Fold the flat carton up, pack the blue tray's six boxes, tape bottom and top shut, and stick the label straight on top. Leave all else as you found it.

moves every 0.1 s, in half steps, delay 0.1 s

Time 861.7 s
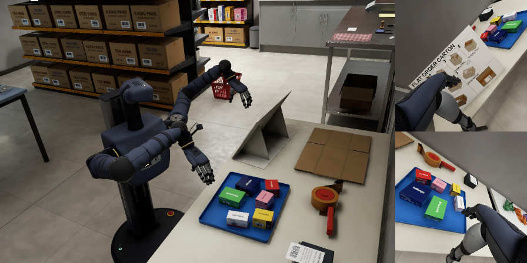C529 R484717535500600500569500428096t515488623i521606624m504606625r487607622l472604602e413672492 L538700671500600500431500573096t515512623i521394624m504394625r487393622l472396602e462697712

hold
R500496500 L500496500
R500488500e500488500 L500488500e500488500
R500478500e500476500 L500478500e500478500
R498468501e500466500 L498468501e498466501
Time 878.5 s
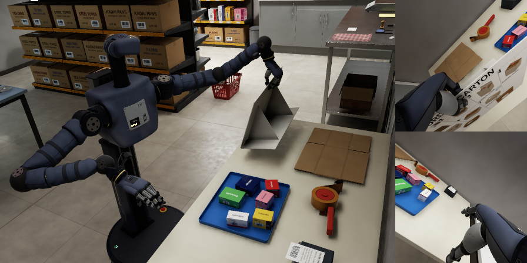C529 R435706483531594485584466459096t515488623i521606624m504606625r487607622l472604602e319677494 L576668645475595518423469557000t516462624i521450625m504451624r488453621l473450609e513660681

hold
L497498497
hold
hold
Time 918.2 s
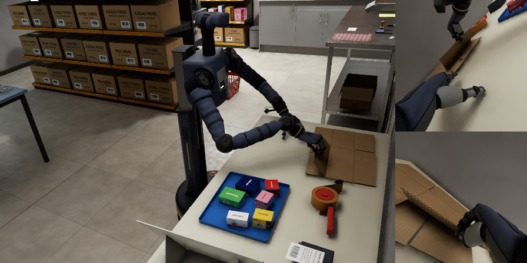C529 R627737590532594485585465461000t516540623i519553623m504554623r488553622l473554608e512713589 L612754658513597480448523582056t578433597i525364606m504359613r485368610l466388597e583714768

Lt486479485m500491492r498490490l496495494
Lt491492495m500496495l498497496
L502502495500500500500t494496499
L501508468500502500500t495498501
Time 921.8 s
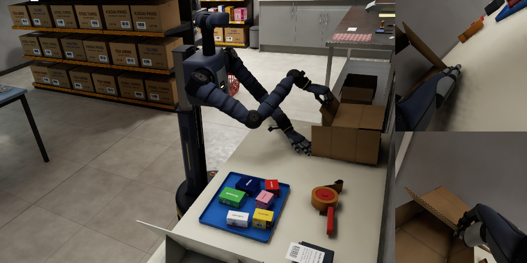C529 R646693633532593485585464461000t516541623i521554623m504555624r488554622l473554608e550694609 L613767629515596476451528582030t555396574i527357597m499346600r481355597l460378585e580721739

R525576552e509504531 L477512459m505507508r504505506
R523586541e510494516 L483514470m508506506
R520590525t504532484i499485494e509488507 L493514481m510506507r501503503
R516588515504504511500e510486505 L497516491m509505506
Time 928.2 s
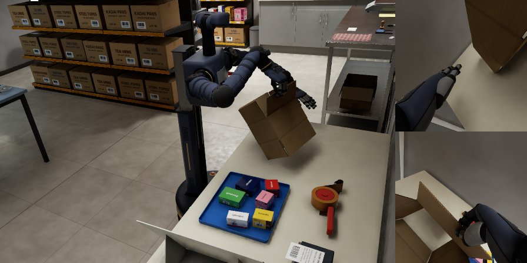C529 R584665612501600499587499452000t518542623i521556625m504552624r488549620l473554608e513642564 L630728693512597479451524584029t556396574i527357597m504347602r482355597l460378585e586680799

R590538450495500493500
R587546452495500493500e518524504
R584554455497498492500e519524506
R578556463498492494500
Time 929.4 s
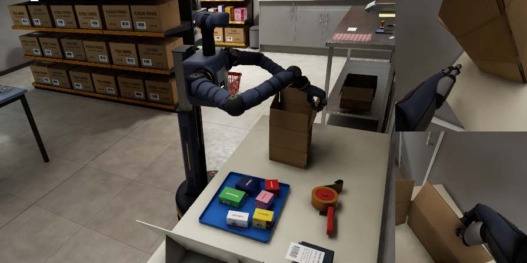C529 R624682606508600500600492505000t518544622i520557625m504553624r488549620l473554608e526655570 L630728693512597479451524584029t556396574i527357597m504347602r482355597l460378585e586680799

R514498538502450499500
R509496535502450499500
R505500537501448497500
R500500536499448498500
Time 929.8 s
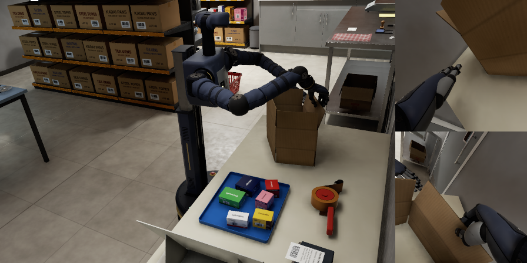C529 R626682613507600503593492537000t518544622i520557625m504553624r488549620l473554608e530655572 L630728693512597479451524584029t556396574i527357597m504347602r482355597l460378585e586680799

R498500537500450500500t495524487i499475487r500497499
R496500536500450500500
R491502533500450500500
R487502530502448499500t495524488r501496498
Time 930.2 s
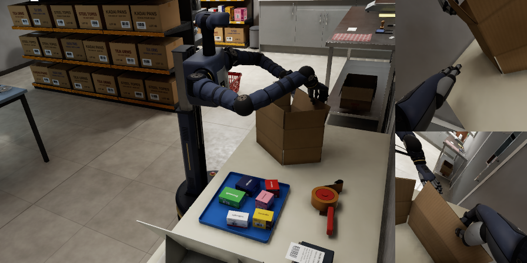C529 R626682622506600506569492572000t518544622i521557625m504553624r488548620l473554608e537659578 L630728693512597479451524584029t556396574i527357597m504347602r482355597l460378585e586680799

R484502527502448499500
R482502528500450500500
R482504528500452500500e526494525
R487504517502466499500e519494517
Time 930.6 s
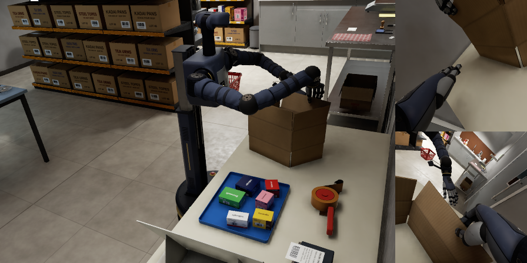C529 R623683627503600508542492591000t518543622i521557625m504552624r488548620l473554608e541660582 L630728693512597479451524584029t556396574i527357597m504347602r482355597l460378585e586680799

R494504506e506502506
Rt493524487i499474486m500494497r500498499
hold
Rt495520490i499477489m500495497
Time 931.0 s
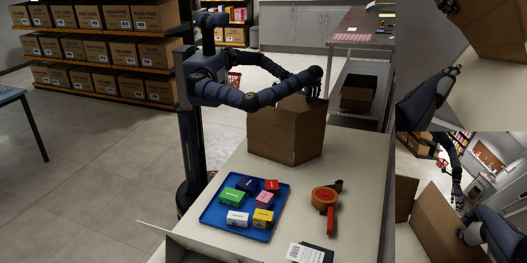C529 R621683630503600509528491596000t518543622i520557625m504552624r488547620l473554608e544659584 L630728693512597479451524584029t556396574i527357597m504347602r482355597l460378585e586680799

Rt497509497i500490496m500498499r500499500
Rt500499500i500501500m500501500r500501500
Rt500498500i500502500m500502500r500502500l500502500
Rt499497500i500502500m500503500r500503500l500504500
R499502498498500501500t499496500i500503500m500504500r500504500l500505500
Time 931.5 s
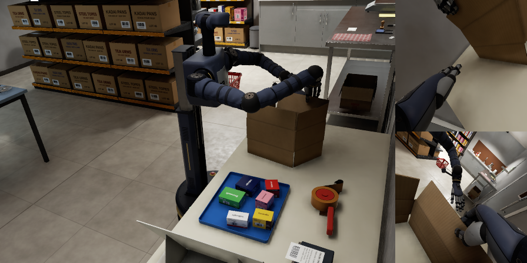C529 R621683630502600509527491596001t519542622i520560626m504554624r488549620l473555608e544660584 L630728693512597479451524584029t556396574i527357597m504347602r482355597l460378585e586680799

Rt498487501i500510500m501512501r500517501l500510501
Rt498478502i500518499m500517501r500521501l499517501
Rt498473501i501524499m500519501r500529501l500522501
Rt499472501i501524500m500527501r500529501l497527498
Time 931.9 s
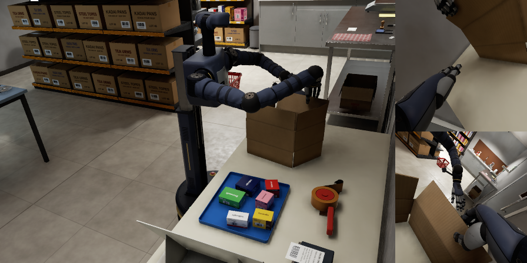C529 R621683629502600508527492596033t516524624i520575625m504569625r488568621l472571610e544659584 L630728693512597479451524584029t556396574i527357597m504347602r482355597l460378585e586680799

Rt499474500i500520501m500523501r500523501l499524495
Rt500477499i500518499m500524500r500520500l501516494
Rt500486498m500516499l502511495
Rr500509499
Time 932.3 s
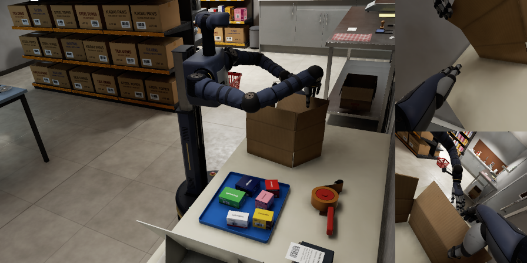C529 R621683629502600508527492596096t515491624i521603625m504600626r488600622l472599605e544659584 L630728693512597479451524584029t556396574i527357597m504347602r482355597l460378585e586680799

Rl500503499
Rr500503500l500501499
hold
hold
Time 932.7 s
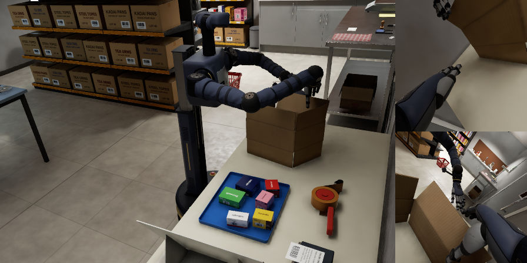C529 R621683629502600508527492596096t515487623i521606624m504606625r488607622l472602603e544659584 L630728693512597479451524584029t556396574i527357597m504347602r482355597l460378585e586680799

hold
R500482500
R500460500
R499446503
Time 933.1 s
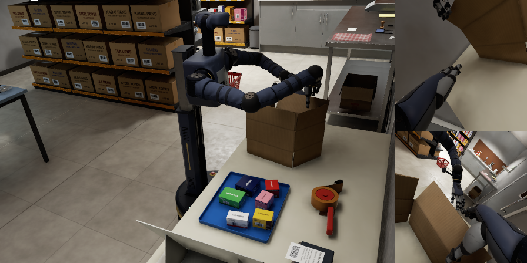C529 R621681629502600508527492596096t515488623i521606624m504606625r488607622l473601604e544657585 L630728693512597479451524584029t556396574i527357597m504347602r482355597l460378585e586680799

R499446503
R500446500
R499448498
R500464500
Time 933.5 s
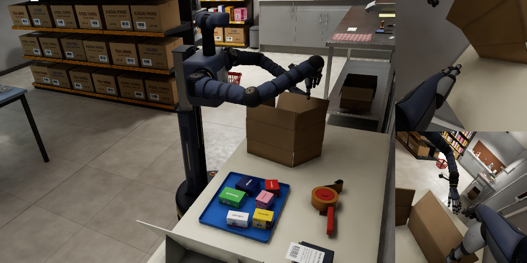C529 R621669630502600508527492596096t515488623i521606624m504606625r488607622l473601604e546651587 L630728693512597479451524584029t556396574i527357597m504347602r482355597l460378585e586680799

hold
hold
hold
hold
hold
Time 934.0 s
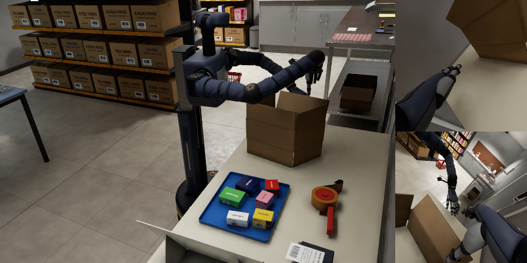C529 R621666630502600508527492596096t515488623i521606624m504606625r488607622l473601604e546650587 L630728693512597479451524584029t556396574i527357597m504347602r482355597l460378585e586680799

R497500499
hold
hold
hold
Lt501501500i499501500
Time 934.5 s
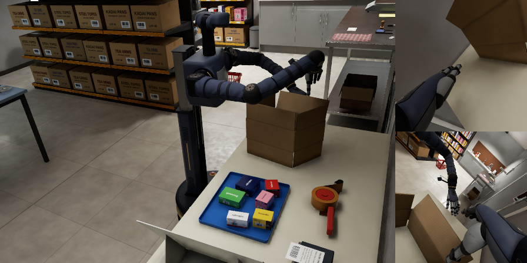C529 R621666629502600508527492596096t515488623i521606624m504606625r488607622l473601604e546650587 L630728693512597479451524584029t556396574i527357597m504347602r482355597l460378585e586680799

Lt515514509i498507508m500504505r501501501
Lt522542527i496519518m500518515r502509508l502502503
Lt505570542i496527521m500527518r504522517l505506507
Lt465587541i496527517m500537516r504527518l508513513
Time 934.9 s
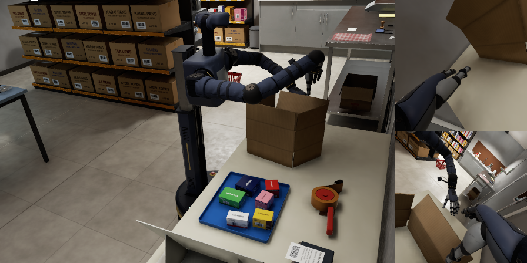C529 R621666629502600508527492596096t515488623i521606624m504606625r488607622l473601604e546650587 L630728693512597479451524584051t576436602i523375615m504365617r484366607l462380589e586680799

Lt445574522i498518509r503520512l509514512
Lt457543506i499510505m500517504r502515507l506508507
Lt479521497i500504502r501510504
Lt491508498l501503502
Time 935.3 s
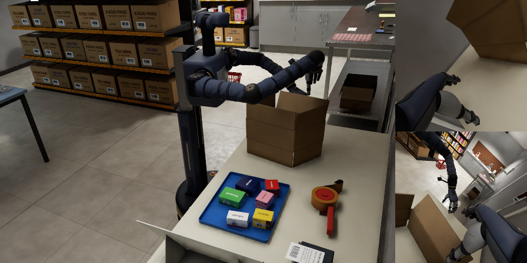C529 R621666629502600508527492596096t515488623i521606624m504606625r488607622l473601604e546650587 L630728693512597479451524584096t522509624i521394624m505393625r488391621l471393600e586680799

R500498500 L500498500t493504499
R500490500e497484499 L500490500l501500500e500488500
R498476501e497472497 L500476500e500474500
R498462501e499462498 L498462501e500462500
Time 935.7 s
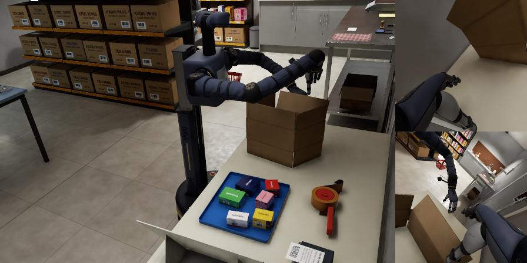C529 R621663629502600508527492596096t515488623i521606624m504606625r488607622l473601604e546647587 L630726693512597479451524584096t515513623i521394624m505394626r488393622l472398603e586677799

R498452501e501456502 L498452501e500458500
R500446500e501452504 L500446500e501454502
R500452500e501456502 L500452500e500456500
R500456500e500456500 L500456500e500456500
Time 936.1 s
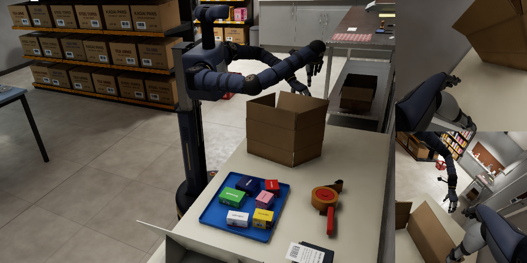C529 R621653630502600508527492596096t515488623i521606624m504606625r488607622l473601604e546637587 L630715693512597479451524584096t515512623i521394624m505394626r488393622l472397603e586668799

R500458500e499456498 L500458500e500458500
R500458500e499458498 L500460500e500458500
R500458500e500458500 L500458500e500458500
R500456500e500458500 L500456500e500456500
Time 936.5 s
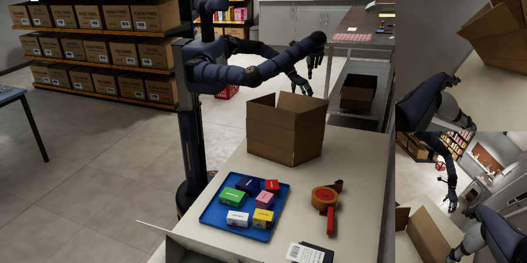C529 R621643630502600508527492596096t515488623i521606624m504606625r488607622l473601604e546628587 L630706693512597479451524584096t515512623i521394624m505394626r488393622l472397603e586658799

R500456500e500456500 L500456500e500456500
R500456500e499456498 L500456500e500456500
R497460499e499458498 L500460500e500458500
R497468499e497466497 L500468500e500462500
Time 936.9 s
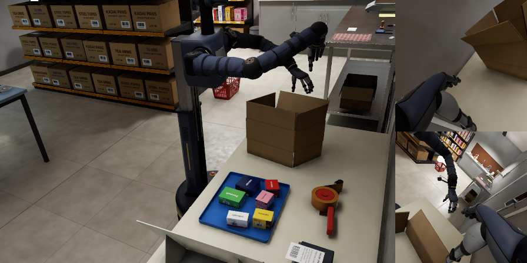C529 R621635630502600508527492596096t515488623i521606624m504606625r488607622l473601604e546620587 L630697693512597479451524584096t515512623i521394624m505394626r488393622l472397603e586651799

R500482500e499478496 L500482500e500474500
hold
hold
hold
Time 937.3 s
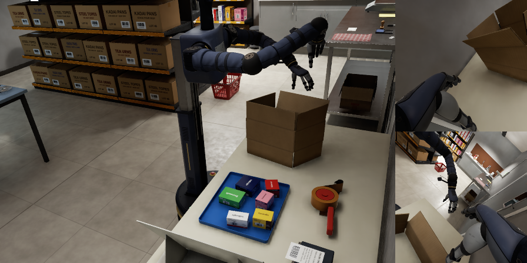C529 R621632630502600508528492596096t515488623i521606624m504606625r488607622l473601604e546615587 L630695693512597479451524584096t515512623i521394624m505394626r488393622l472397603e586646799

hold
hold
B496500503
B485500512
L496498501 B473499523
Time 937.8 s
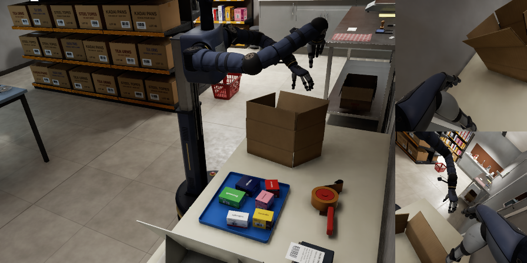C529 R621632630502600508527492596096t515488623i521606624m504606625r488607622l473601604e545615588 L629695694512597479451524584096t515512623i521394624m505394626r488393622l472397603e582646801

B467499528
B472499522
B485500510
hold
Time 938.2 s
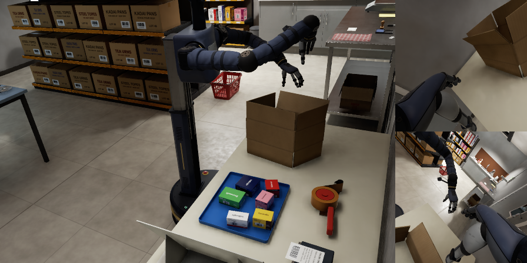C529 R611630647502600508520492598096t515488623i521606624m504606625r488607622l473601604e542615597 L616693710514597479445525580096t515512623i521394624m505394626r488393622l472397603e565646811

hold
hold
hold
hold
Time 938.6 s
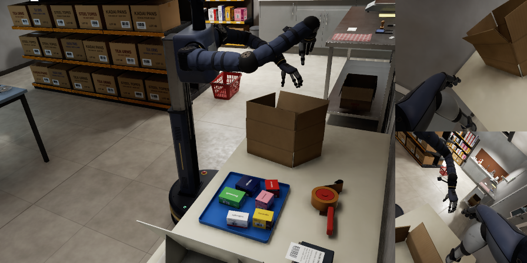C529 R615633643501600509521491598096t515488623i521606624m504606625r488607622l473601604e542616596 L619695707513597480445524580096t515512623i521394624m505394626r488393622l472397603e566646810

hold
hold
hold
hold
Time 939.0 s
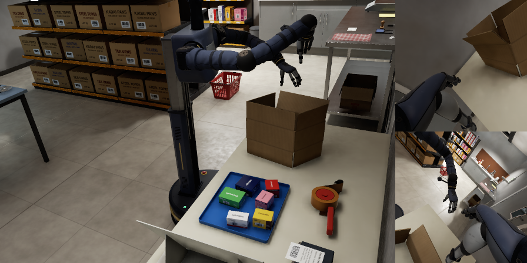C529 R613631645502600508520492598096t515488623i521606624m504606625r488607622l473601604e542615596 L617694709514597480445524580096t515512623i521394624m505394626r488393622l472397603e565646811

R497498497500522500500t500504501i500493501m500496500r500496500l499495502 L491446493503500501500t500493501i500507501m499504499r500504500l500504502
R495496491498542501500t500512501i500485501m500488500r500488500l500489505 L481398483503502501500t500485501i500514501m499512499r500512500l500510505
R496498476499554503500t500512501i500486501m500488500l500488504 L471398468505504502500t500486501i500514500m500512500r500512500l500510505
R500500464501558502500t500513500i500488500m500488500r500489500l500487502 L463428452506504504500i500511500m500513501r500512500l500511503
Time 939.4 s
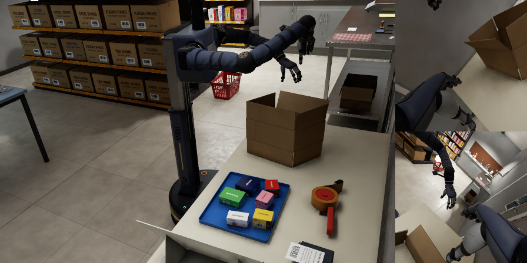C529 R613632643502600507540493592084t515496624i521594625m504598625r488598622l473592608e537616590 L615681706513597481446523581084t515503624i521406626m504403625r488402622l472405607e569643809

R504502458501560502500t500512500i500489500m500488500r500489500l500490500 L457458441506502504500i500512500m500513500r500512500l500511502
R506500457501560502500t500513500i500489500m500488500r500489500l499496500e459486464 L454476438505502502500t500497498i500512500m500512500r500512500l500506500
R503498456501560502500t500511500i500496500m500489500r500489500l500498500e461480467 L449488436505504502500t500490500i500505500m500510500r500512500l500504500e543518438
R501498455501560502500t500504500i500496500m500495500r500495500l500499500 L446492432505504502500t500488500i500504500m500505500r500505500l500504500
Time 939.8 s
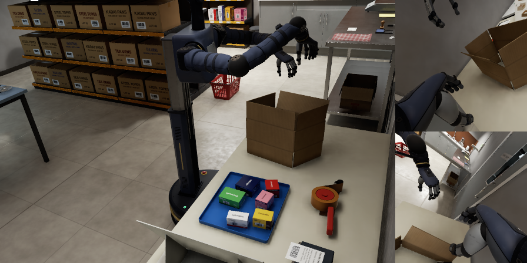C529 R614632634503600506576494565054t515512624i521580626m504582625r488585622l472581609e528614582 L606673693510598485447518583060t515494624i521421625m504418625r488417622l472417609e578646797

R500498453499560503500t500503500m500496500r500495500 L444496429505502502500t500497500i500503500m500501500r500504500
R501500451499560503500t500502500i500497500m500499500 L444500429506502504500t500487499i500510499m500504499
R503500450501560502500t500512498i500493499m500496499 L445500431506502504500t499500500i500501500m500501500
R502500452499560503500t500502500i500498500m500499500 L445500431505504502500t500487498i500504499m500504499
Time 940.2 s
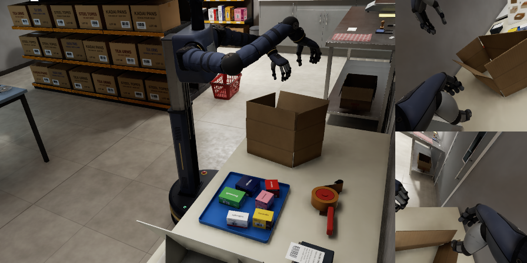C529 R614632624504600504597495525045t515517624i521577626m504578625r488578622l473579609e523611578 L594672678507599489448513584041t515482624i521428625m504423625r488423622l472420609e586650779

R502498452499560503500t500498500i500502500 L445500431505504502500t500502500i500495500m500499500
R503498454499560503500e497474503 L445500431505504502500
R502502452499560503500 L445500431505502502500
R502504452499560503500 L447500430505502502500
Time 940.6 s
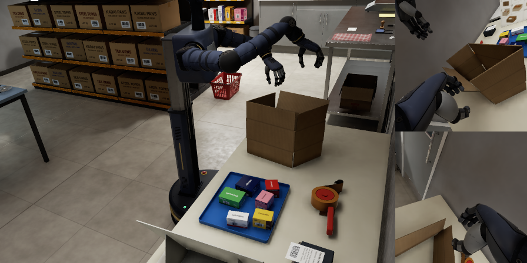C529 R615632613503600502598497480044t515517624i521577625m504577625r488578622l473579609e522606578 L582672663505600493450509586044t515482624i521424625m504423625r488423622l472421609e591653758

R503514454499560503500 L448500432505504502500e503494408
R503526456499560503500 L449498436503504503500e498492413
R502550459499560503500 L453500440503502503500
R502576465499556504500 L458500447505502502500
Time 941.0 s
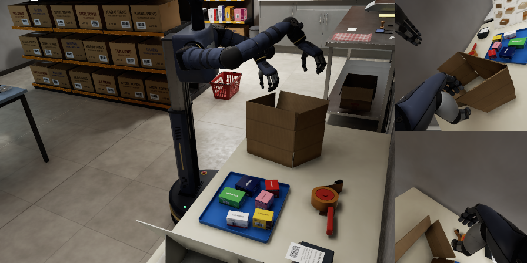C529 R616636603502600501580499439045t515517624i521577625m504577625r488578622l473579609e525606581 L570672649502600496452504587045t515483624i521423625m504423625r488423622l472421609e590652739

R501602474499548503500 L469498462503502503500
R501620485499538503500e517546507 L483500476503502503500
R502628493500532500500e515550507 L491500486503502501500
R501618497500526500500e519550512 L493500492
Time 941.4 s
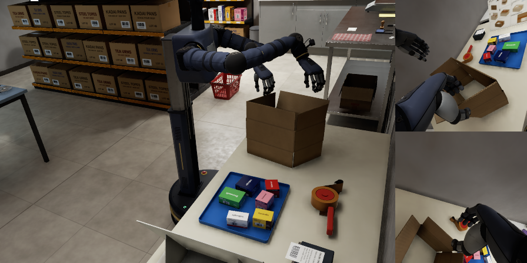C529 R616656598500600500557500418045t515517624i521577625m504577625r488578622l473579609e528613582 L565672642500600499453501588045t515483624i521423625m504423625r488423622l472421609e589651731

R499574498498514501500 L495500498
R499522498
R498500501500500500500
hold
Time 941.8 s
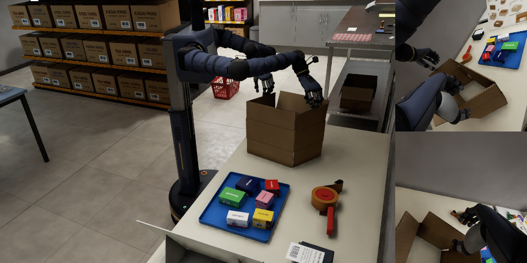C529 R616672597500600500547500412045t515517624i521577625m504577625r488578622l473579609e531620584 L564672640500600500453500588045t515483624i521423625m504423625r488423622l472421609e589651730

hold
L500500500501500502500
R500510500 L502510499
R500528500 L502528499
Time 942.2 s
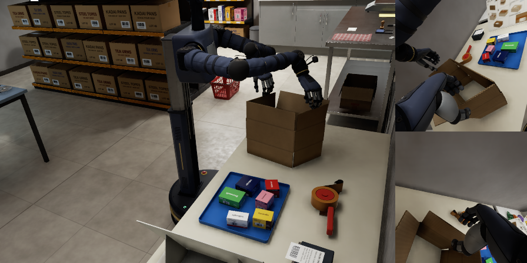C529 R616672597500600500547500412045t515517624i521577625m504577625r488578622l473579609e531620584 L564672640500600500453500588045t515483624i521423625m504423625r488423622l472421609e589651730

R500542500 L501542502
R503546501 L501546502
R503546501 L503546501
R503546501 L502546499500498500500
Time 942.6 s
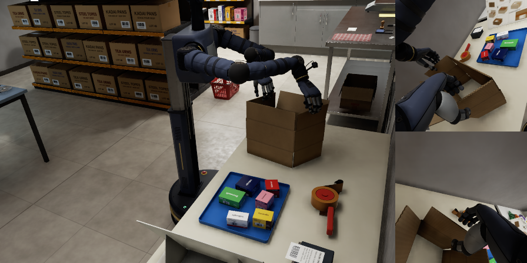C529 R616681597500600500547500412045t515517624i521577625m504577625r488578622l473579609e531625584 L564681641500600500453500588045t515483624i521423625m504423625r488423622l472421609e587657732

R501534502 L500536500
R500516500
L500502500
hold
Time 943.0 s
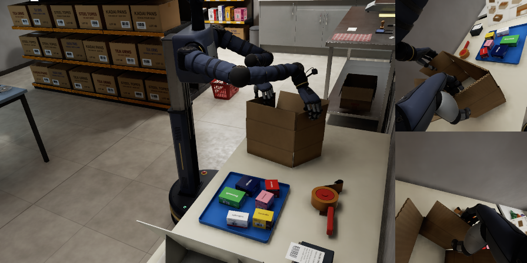C529 R616687597500600500547500412045t515517624i521577625m504577625r488578622l473579609e532628585 L564687640500600500452500588045t515483624i521423625m504423625r488423622l472421609e586659733

L500500500
hold
hold
L499500503
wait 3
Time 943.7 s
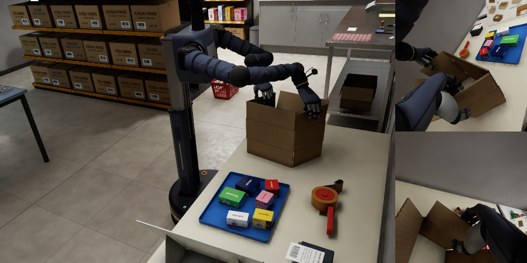C529 R616687597500600500547500412045t515517624i521577625m504577625r488578622l473579609e532628585 L564687641500600500452500588045t515483624i521423625m504423625r488423622l472421609e586659734

Rt500504500i500495500m500495500r500495500l500496500 Lt500495500i500504500m500504500r500505500l500504500
hold
Rt500504500i500495500m500495500r500494500l500496500 Li500504500m500504500r500505500l500504500
Rt500503500i500495500m500495500r500494500l500495500 Lt500496500i500504500m500504500r500505500l500504500
Rt500503500i500495500m500495500r500494500 Li500504500m500504500r500505500l500505500
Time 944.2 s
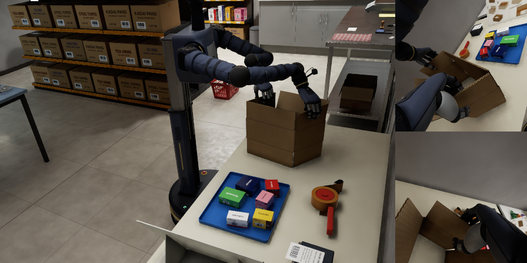C529 R616687597500600500547500412034t515521624i521571625m504570625r488571622l473574609e532628585 L564687641500600500452500588035t515478624i521428625m504428625r488429622l472426609e586659734

Rt500503500i500495500m500495500r500494500l500495500 Lt500497500i500504500m500504500r500505500l500505500
Rt499503500i500495500m500495500r500494500l500495500 Lt500496500i500504500m500504500r500505500l500505500
Rt499503500i500495500m500495500r500494500l500495500 Li500504500m500504500r500505500l500505500
Rt500504500i500495500m500495500r500494500l500495500 Lt500496500i500504500m500504500r500505500l500506500
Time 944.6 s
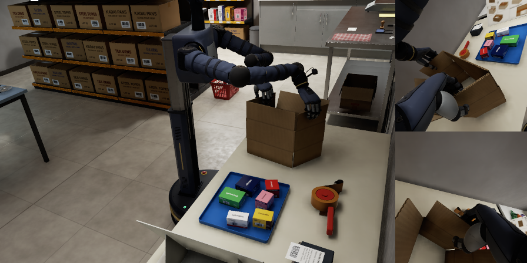C529 R616687597500600500547500412024t515525624i521564625m504563625r488563622l473567609e532628585 L564687641500600500452500588025t515473624i521433625m504433625r488436622l472432609e586659734

Rt500504500i500495500m500495500r500494499l500495500 Lt500496500i500504500m500504500r500505500l500506500
Rt500504500i500495500m500495500r500494499l500495500 Lt500496500i500504500m500504500r500505500l500506500
Rt500504500i500494500m500495500r500497500l500495500 Lt500496500i500504500m500504500r500505500l501506500
Rt500504500i500494500m500495500r500501500l500495500 Lt500496500i500504500m500504500r500505500l501506500
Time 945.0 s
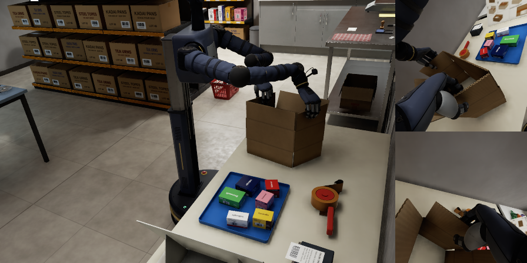C529 R616687597500600500547500412014t515529624i521558626m504558626r488557622l472562609e532628585 L564687641500600500452500588017t515469624i521438625m504438625r488442622l472439609e586659734

Rt500505500i500494500m500494500l500495500 Lt500496500i500504500m500504500r500506500l500506500
Rt500505500i500494499m500495499l500494500 Lt500496500i500504500m500504500r500505500l500505500
Rt500505500i500496499m500499499 Li500504500m500505500
Rt500505500i500499499 Lt499501500i500504500m500505500
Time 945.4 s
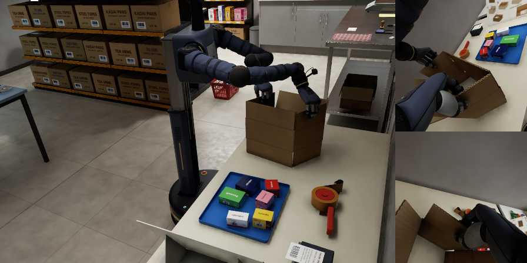C529 R616687597500600500547500412002t515535624i521552626m504552625r488559622l472554609e532628585 L564687641500600500452500588007t516465625i521444625m504444625r488448622l472447610e586659734

Rt500501500i500499500m500499500l500497500 Li500504500m500505500
Rt501513495i499492497m500495498r500498499l500496500 Li500505500m500504500
Rt503526488i498483493m500492496r500497499 Lt501491498i500503499m500501499r500502499
Rt505535481i498479489m501490494r500496498l501497499 Lt502476491i499509495m500504497r500503498
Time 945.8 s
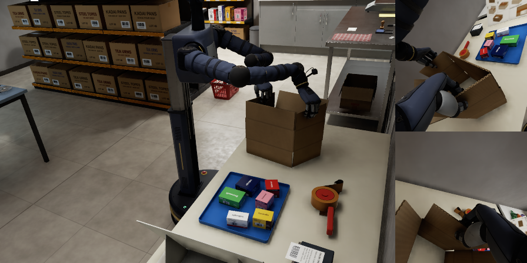C529 R616687597500600500547500412000t515538624i522551625m504552625r488557621l472551610e532628585 L564687641500600500452500588002t515466624i521449625m504449625r488449622l472447610e586659734

Rt504533482m501490495r500497499l502497499 Lt504464483i498515492m501508495r501505498l500503500
Rt504533482 Lt505464481i498517491m501509495r501506497
Ri497479490 Lt505465482i496516492m501509495l501503499
R498498501500500500500m501490495r500499500 Lt504465482
